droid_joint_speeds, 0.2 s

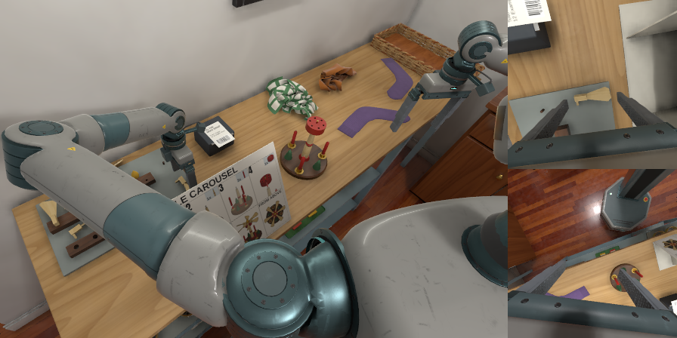R joints 93 61 -81 121 -83 99 -120, 501 -328 325, 0 0 -100, 0 100 0, 128. L joints 87 53 -115 95 -88 65 -23, 568 365 67, -10 -5 -99, -89 -44 11, 118. Torso joints 816. Base. Camera -1 299 885, 57 -17 -80, -18 -98 9

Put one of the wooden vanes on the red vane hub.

[0.00, 0.00, 0.00, 0.00, 0.00, 0.00, 0.00, 0.00, -0.12, -0.04, -0.01, -0.06, -0.06, -0.10, 0.01, 0.08, 0.000, 0.000, 0.000, 0.00]
